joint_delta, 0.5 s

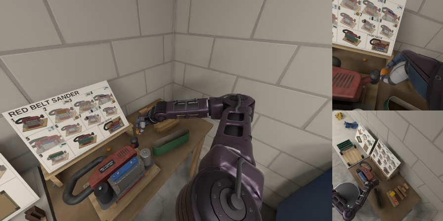R joints 104 94 -119 114 61 -37 68, 448 -378 204, 19 37 -91, 90 -44 1, 9, tips 14 24 104, 13 53 106, 5 38 52, -8 36 47, -18 35 43. Torso joints 724. Base. Head -58 37. Camera 97 -78 660, 43 -68 -60, -85 -53 0

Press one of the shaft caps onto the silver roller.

R481636521665567491327491t501513496i502487496m500500500r500499500l500500500 T499 B500500500
